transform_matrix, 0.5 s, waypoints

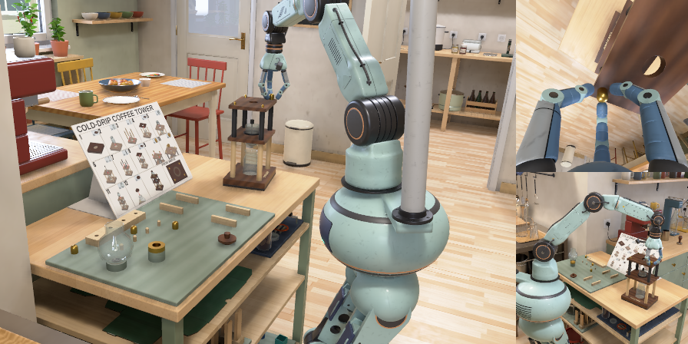R 246 -540 306, -1 0 -100, 95 -30 -1, 28, tips 0 -22 146, 19 11 146, -19 11 146. Base. Camera 262 1290 657, 1 -94 -33, -100 -3 4
matrix: 0.300 0.954 -0.005 0.246 0.954 -0.300 0.004 -0.540 0.002 -0.006 -1.000 0.306; gripper: 0.028; thumb: 0.000 -0.022 0.146; index: 0.019 0.011 0.146; middle: -0.019 0.011 0.146
base: 0.000 0.000 0.000

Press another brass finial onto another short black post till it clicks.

matrix: 0.292 0.957 -0.006 0.250 0.957 -0.292 0.005 -0.532 0.003 -0.007 -1.000 0.330; gripper: 0.034; thumb: 0.000 -0.025 0.147; index: 0.022 0.013 0.147; middle: -0.022 0.012 0.147
